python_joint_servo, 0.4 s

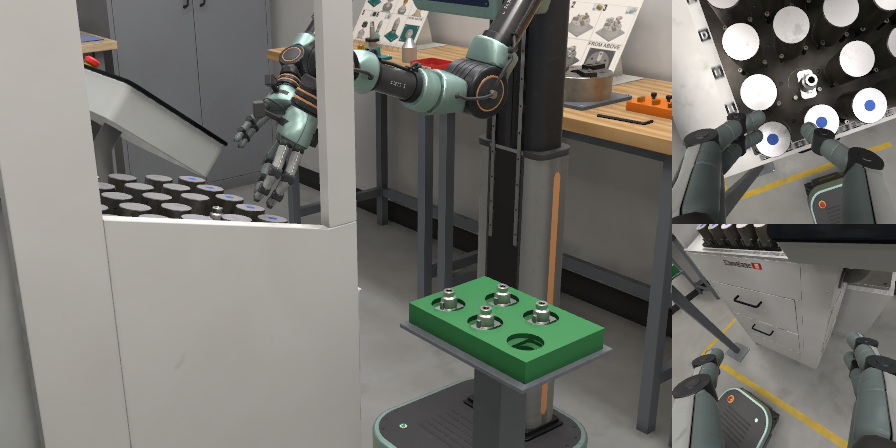R joints -48 64 112 135 -10 3, 371 -327 92, 65 50 -57, 53 -84 -12, 126, tips 0 -75 146, 12 74 147, -12 74 147. L joints 29 -3 82 4 -79 70, 679 191 161, 51 -12 -85, -34 -94 -8, 39, tips 0 27 145, 12 -28 146, -12 -30 146. Torso joints 893. Base. Camera 1365 1428 620, -52 -78 -35, -83 56 -3
right.servo_j([-0.839, 1.109, 1.960, 2.358, -0.179, 0.051])
right.gripper.move(0.126)
right.move_thumb(0.000, -0.075, 0.146)
right.move_index(0.012, 0.074, 0.147)
right.move_middle(-0.012, 0.074, 0.147)
left.servo_j([0.507, -0.048, 1.424, 0.071, -1.386, 1.220])
left.gripper.move(0.039)
left.move_thumb(0.000, 0.027, 0.145)
left.move_index(0.012, -0.028, 0.146)
left.move_middle(-0.012, -0.030, 0.146)
torso.move(0.893)
base.move(0.000, 0.000, 0.000)

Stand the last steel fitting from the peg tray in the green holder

right.servo_j([-0.843, 1.112, 1.964, 2.365, -0.174, 0.044])
left.servo_j([0.730, -0.185, 1.095, -0.153, -1.360, 1.513])
left.gripper.move(0.030)
left.move_thumb(0.000, 0.025, 0.146)
left.move_index(0.012, -0.024, 0.147)
left.move_middle(-0.012, -0.023, 0.147)
